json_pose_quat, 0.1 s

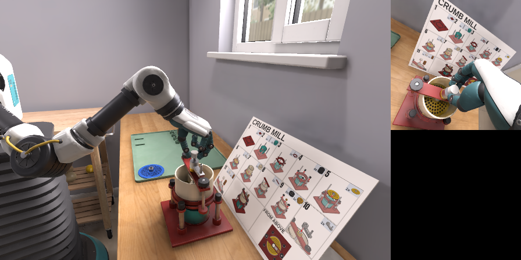R 545 -546 225, 2 7 -100, 93 -36 0, 13, tips 15 31 124, 24 59 126, 6 59 125, -10 43 56, -22 42 51. Base. Camera 298 -992 490, 45 82 -36, 88 -48 1
{"arm": {"position": [0.545, -0.546, 0.225], "rotation": [0.021, -0.823, -0.567, -0.027], "gripper": 0.013, "thumb": [0.015, 0.031, 0.124], "index": [0.024, 0.059, 0.126], "middle": [0.006, 0.059, 0.125], "ring": [-0.010, 0.043, 0.056], "little": [-0.022, 0.042, 0.051]}, "base": [0.000, 0.000, 0.000]}

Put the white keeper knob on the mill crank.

{"arm": {"position": [0.545, -0.546, 0.224], "rotation": [0.017, -0.823, -0.567, -0.023], "gripper": 0.000, "thumb": [0.016, 0.041, 0.121], "index": [0.023, 0.053, 0.124], "middle": [0.006, 0.056, 0.123], "ring": [-0.011, 0.043, 0.057], "little": [-0.021, 0.042, 0.051]}}
